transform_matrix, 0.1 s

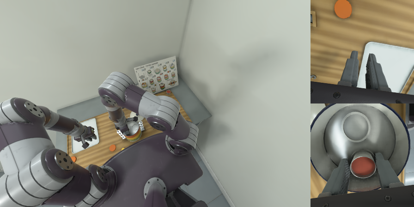R 318 41 147, -1 0 -100, -100 4 1, 49. L 355 261 160, 0 0 -100, 4 100 0, 18. Base. Camera 4 -29 888, 47 -24 -85, -45 -89 0
right matrix: -0.042 -0.999 -0.005 0.318 -0.999 0.042 -0.005 0.041 0.005 0.005 -1.000 0.147; gripper: 0.049
left matrix: -0.999 0.039 0.000 0.355 0.039 0.999 -0.002 0.261 0.000 -0.002 -1.000 0.160; gripper: 0.018
base: 0.000 0.000 0.000

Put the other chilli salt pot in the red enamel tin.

right matrix: -0.042 -0.999 -0.005 0.318 -0.999 0.042 -0.005 0.041 0.005 0.005 -1.000 0.151; gripper: 0.058
